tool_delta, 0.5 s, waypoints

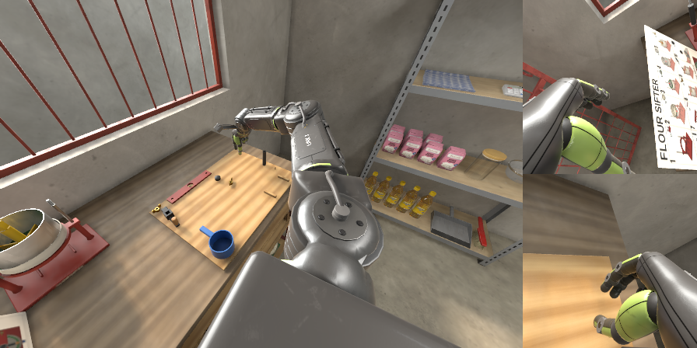R -106 521 748, -1 100 -1, -32 1 95, 30, tips 15 24 125, 24 69 125, 7 70 126, -10 40 66, -21 40 59. L -469 226 -233, -1 100 0, 96 1 -29, 96, tips 15 12 123, 21 -106 124, 4 -106 125, -13 -107 122, -28 -104 102. Base. Head -63 42. Camera 642, 0 67 74, 100 0 0

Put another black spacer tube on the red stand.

R501500499500500500500t500500500m500500500r500500500l500500500 L499500500500500500500m500500500 B492473433
